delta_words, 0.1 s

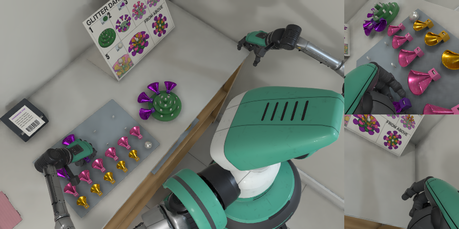R 362 905 714, 1 100 0, -59 1 81, 52, tips 15 1 125, 15 92 126, 6 43 74, -10 40 66, -22 39 59. L -236 1114 345, 0 100 0, -68 0 -73, 12, tips 15 -28 124, 16 -66 125, 6 -43 74, -10 -40 66, -21 -39 59. Camera 1938, 7 89 44, 100 -8 0

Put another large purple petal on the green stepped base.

R right 0t501500499i500500500m500500500r500500501l500500500 L right 0 tipaway 0 close 1t500500500i500500500m500500500r500500500l500500500
